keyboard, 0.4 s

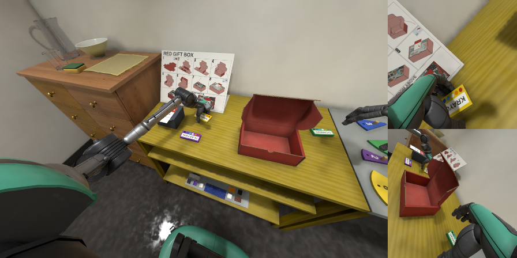R 501 343 256, -11 98 18, -51 -21 84, 89, tips 15 -5 124, 21 99 125, 4 99 125, -12 99 122, -28 99 105. L 14 488 532, 1 100 2, -60 2 -80, 67, tips 15 -5 124, 21 -86 125, 4 -87 125, -13 -88 121, -28 -90 109. Base. Camera 1222, -6 74 67, 100 8 0

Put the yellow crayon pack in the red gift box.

R> x1 L> r3 x17 thumb 0 -4 0 index 0 7 0 middle 0 7 0 ring 0 7 0 little 0 7 0
